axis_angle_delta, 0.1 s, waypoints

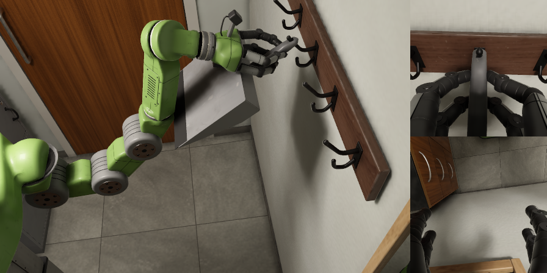R 677 -259 1199, 0 0 -100, 11 99 0, 126, tips 18 -74 147, 18 74 147, -18 74 147, -18 -74 147. L 721 250 1655, 94 1 -35, 1 -100 -1, 15, tips 19 15 145, 18 -16 145, -18 -6 143, -18 4 143. Camera 560 -407 2248, -2 61 -79, 99 -9 -10

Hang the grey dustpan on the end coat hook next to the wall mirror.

right position: 0.0 0.0 0.0; rotation: -0.12 -0.08 0.99 0.6
left position: -1.9 -0.1 2.5; rotation: -0.26 0.94 -0.24 2.4; gripper: 0.0; thumb: -0.1 -3.0 -1.7; index: 0.0 4.4 -2.9; middle: 0.0 3.3 -2.4; ring: 0.0 -3.2 -2.4
